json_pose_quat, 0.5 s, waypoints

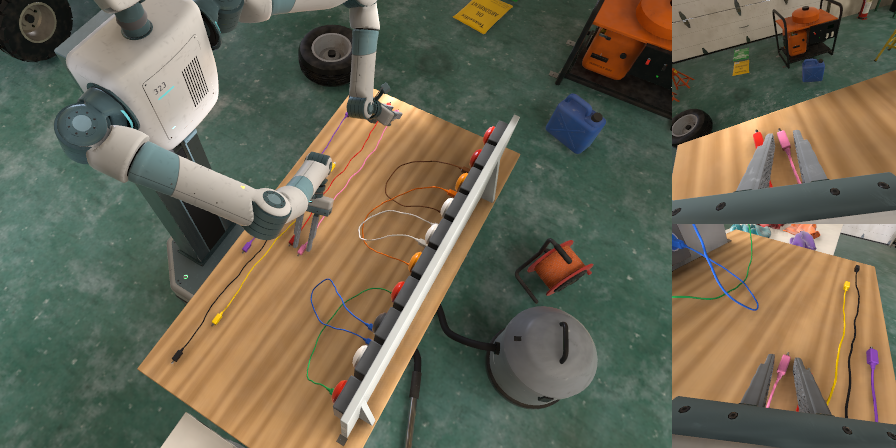R 451 -21 25, 18 -68 -71, -97 -25 0, 32. L 443 589 25, 16 69 -70, 97 -23 0, 32. Base. Camera 911 -521 1446, -26 38 -89, 85 53 -2
{"right": {"position": [0.451, -0.021, 0.025], "rotation": [0.235, 0.731, -0.565, 0.301], "gripper": 0.032}, "left": {"position": [0.443, 0.589, 0.025], "rotation": [0.239, -0.723, -0.573, -0.303], "gripper": 0.032}, "base": [0.000, 0.000, 0.000]}

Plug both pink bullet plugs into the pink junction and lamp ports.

{"right": {"position": [0.452, -0.023, 0.018], "rotation": [0.234, 0.732, -0.565, 0.302], "gripper": 0.000}, "left": {"position": [0.443, 0.591, 0.017], "rotation": [0.239, -0.724, -0.573, -0.301], "gripper": 0.000}}
